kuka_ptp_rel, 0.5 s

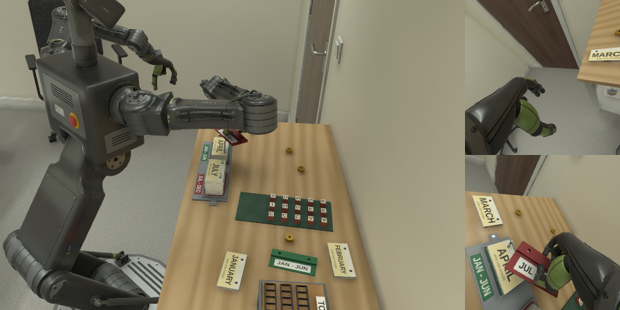R joints 106 61 -112 134 56 -78 93, 409 -230 106, -7 2 -100, 97 -25 -7, 10, tips 18 29 106, 18 64 108, 6 45 63, -10 42 56, -22 42 51. L joints 109 58 -109 128 61 -70 77, 449 201 145, -1 0 -100, -100 0 1, 73, tips 15 -3 124, 24 -91 125, 7 -91 125, -10 -40 66, -21 -39 60. Torso joints 417. Base. Camera -559 -1096 880, 62 56 -55, 69 -73 3

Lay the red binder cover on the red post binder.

R: PTP_REL {A1 -4.41, A2 -19.26, A3 3.21, A4 1.17, A5 4.26, A6 -14.99, A7 29.85}
R: GRIP(0.0)
L: PTP_REL {A1 -0.27, A2 -0.01, A3 -0.18, A4 0.21, A5 -0.53, A6 0.07, A7 0.38}
SET_torso({t1 2.7})
